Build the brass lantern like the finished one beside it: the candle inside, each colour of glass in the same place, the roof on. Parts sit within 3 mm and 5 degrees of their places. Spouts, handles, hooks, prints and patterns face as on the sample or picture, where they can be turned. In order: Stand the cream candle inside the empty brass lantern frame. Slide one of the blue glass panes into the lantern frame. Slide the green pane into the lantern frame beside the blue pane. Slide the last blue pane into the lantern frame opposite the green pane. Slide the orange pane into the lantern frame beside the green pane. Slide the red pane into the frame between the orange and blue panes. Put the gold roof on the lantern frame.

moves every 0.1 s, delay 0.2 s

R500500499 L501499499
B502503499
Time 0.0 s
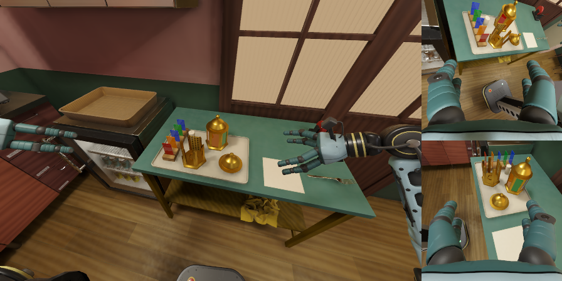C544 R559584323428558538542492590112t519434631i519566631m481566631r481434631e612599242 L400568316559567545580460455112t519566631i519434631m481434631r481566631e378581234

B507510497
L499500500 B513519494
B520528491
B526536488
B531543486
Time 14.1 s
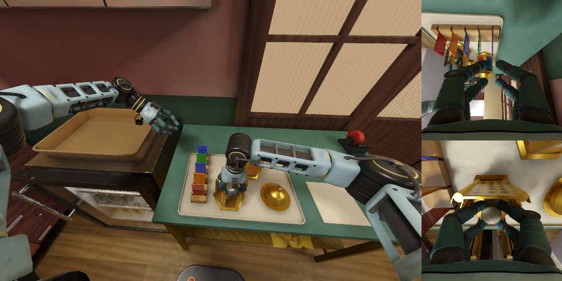C544 R519629315500600500600500494020t519482630i519517631m481515630r481484631e591570288 L460595364569572498503500600012t519514631i519486631m481486631r481514631e405538292

Rt499500500i500503500m500503500r500497500
R501498499t500500501m500503500r500497500
R501493499t500499500m500503500
R500485499t500499500i500501500
R500471499t500499500
R501458499m500501500r500499500
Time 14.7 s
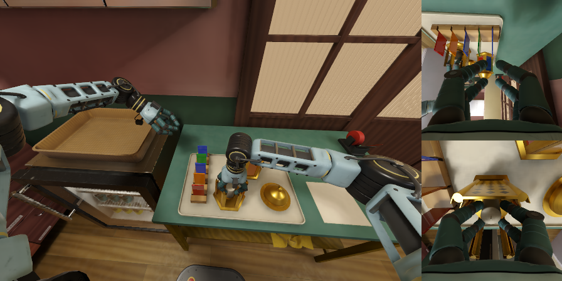C544 R519627315500600500600500494026t519479631i519521631m481520630r481479631e591570288 L460595364569572498503500600012t519514631i519486631m481486631r481514631e405538292

R502452498500501500500
R503452498499503501500
R506461498497508504500
R509471497495514506500t500493500i500507500m500507500r500493500
R513480497494518508500t500481500i500519500m500519500r500481500
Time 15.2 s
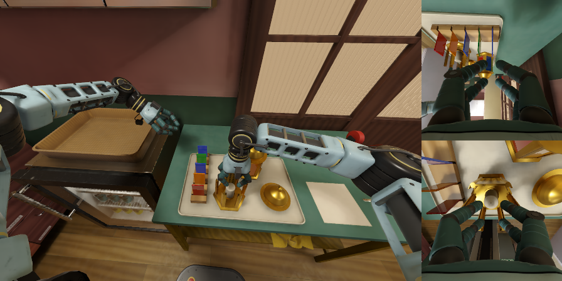C544 R520610315499600500600501492027t519478631i519522631m481521630r481478631e592562288 L460595364569572498503500600012t519514631i519486631m481486631r481514631e405538292

R515485496493520509500t500480500i500521500m500521500r500480500
R517489495493521509500i500516500m500516500
R518491495493521509500r500492500
R519493495493520509500
R519495495493520509500
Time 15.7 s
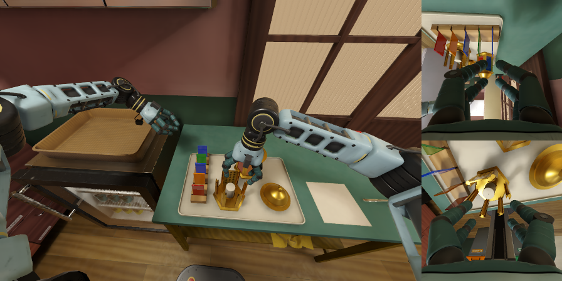C544 R525602313486599493593511464067t519458631i519541631m481541631r481459631e601562283 L460595364569572498503500600012t519514631i519486631m481486631r481514631e404538292

R520497495493520509500
R520498494493521509500
R520499494494521509500
R520500494494520509500
R520500494493520509500
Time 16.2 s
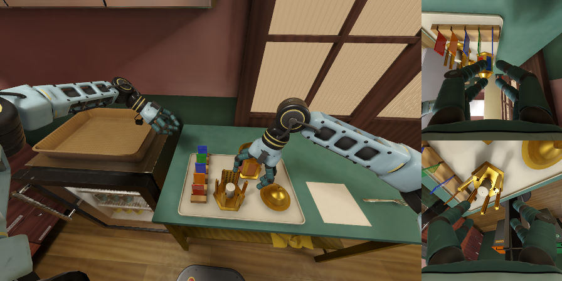C544 R533600312469595490575518437069t519457631i519543631m481543631r481457631e611564272 L460595364569572498503500600012t519514631i519486631m481486631r481514631e404538292

R520500494493520509500
R520500494493520509500
R519500494493520509500
R519500494493521509500
R519500494493521509500
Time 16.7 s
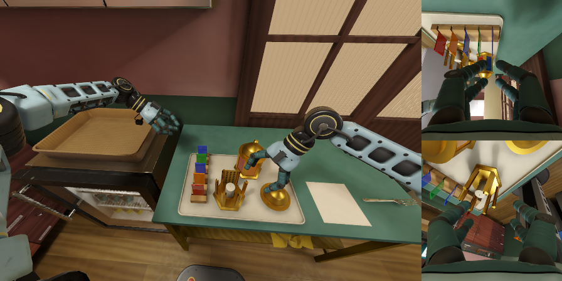C544 R541600310454589493550519415070t519457631i519543631m481543631r481457631e620565259 L459595364569572498503500600012t519514631i519486631m481486631r481514631e404538292

R519501494493520509500
R519500494494520509500
R520500494494520509500
R519500493493520509500
R519500494493520509500
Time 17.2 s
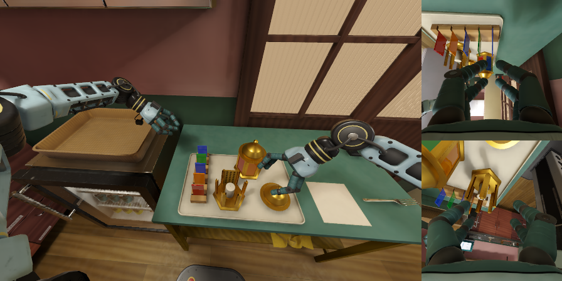C544 R548600308441581500519514403070t519457631i519543631m481543631r481457631e626562244 L459595364569572498503500600012t519514631i519486631m481486631r481514631e404538292

R519500494493520509500
R520500493493521508500
R521500493494519508500
R519500494496514506500
R515500495497509504500
